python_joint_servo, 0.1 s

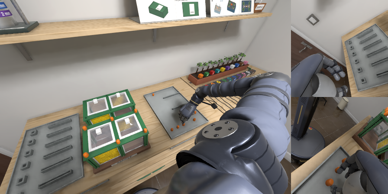R joints 38 92 -83 81 141 -64 -130, 275 -528 62, 0 0 -100, -1 100 0, 16, tips 15 25 124, 15 69 125, 6 44 74, -10 40 66, -21 39 60. L joints 63 96 -49 131 78 -69 40, 420 370 351, 0 0 -100, -100 0 0, 18, tips 15 -30 124, 24 -63 125, 6 -64 126, -10 -40 66, -22 -39 59. Torso joints 837. Base. Head -38 44. Camera 114 -51 693, 57 -45 -69, -62 -78 0
right.servo_j([0.657, 1.599, -1.445, 1.414, 2.457, -1.111, -2.261])
right.gripper.move(0.016)
right.move_thumb(0.015, 0.025, 0.124)
right.move_index(0.015, 0.069, 0.125)
right.move_middle(0.006, 0.044, 0.074)
right.move_ring(-0.010, 0.040, 0.066)
right.move_little(-0.021, 0.039, 0.060)
left.servo_j([1.097, 1.672, -0.864, 2.293, 1.360, -1.204, 0.702])
left.gripper.move(0.018)
left.move_thumb(0.015, -0.030, 0.124)
left.move_index(0.024, -0.063, 0.125)
left.move_middle(0.006, -0.064, 0.126)
left.move_ring(-0.010, -0.040, 0.066)
left.move_little(-0.022, -0.039, 0.059)
torso.move(0.837)
base.move(0.000, 0.000, 0.000)
head.move(-0.672, 0.761)

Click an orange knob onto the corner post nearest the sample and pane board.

right.servo_j([0.652, 1.589, -1.449, 1.404, 2.461, -1.104, -2.269])
right.move_little(-0.021, 0.039, 0.059)
left.move_middle(0.006, -0.065, 0.125)
left.move_ring(-0.010, -0.041, 0.065)
left.move_little(-0.021, -0.039, 0.059)
head.move(-0.670, 0.762)
